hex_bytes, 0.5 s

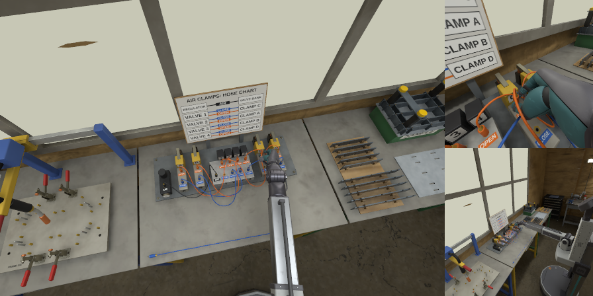R 190 1060 524, -48 74 47, 70 0 72, 0, tips 14 40 122, 16 64 122, 7 33 70, -8 28 64, -17 31 56. Base. Camera 1165, -2 88 47, 100 2 0

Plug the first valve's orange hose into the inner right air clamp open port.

7F08227F8800800800FFF800800800800800800800800800800800800800800800800800800
